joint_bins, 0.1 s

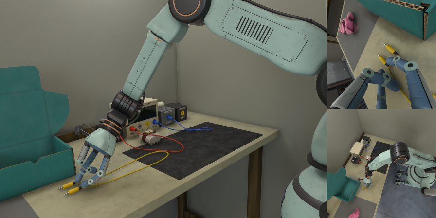R joints -18 49 91 72 43 50, 510 351 35, 2 71 -71, -2 -71 -71, 31, tips 0 28 103, 19 11 146, -18 11 146. Torso joints 290. Base. Camera -155 630 391, 71 -66 -24, -69 -73 -5

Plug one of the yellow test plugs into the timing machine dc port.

127 130 127 130 127 127 55 128 128 128 128 128 128 128 128 128 128 128 128 128
